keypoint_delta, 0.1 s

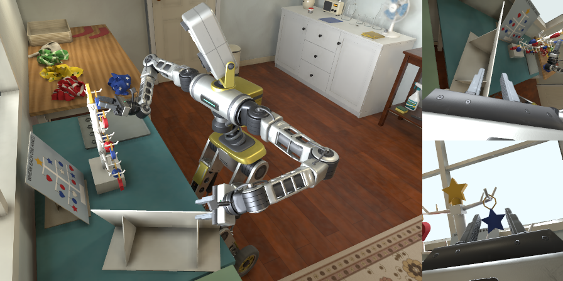R -475 669 1228, -79 -46 -41, -46 0 89, 54. L -17 727 658, -71 61 36, 0 -51 86, 36. Base. Camera 1026, 1 58 82, 100 -2 0

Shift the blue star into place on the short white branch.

R500500500505500490495500510 L500500500 B500500500
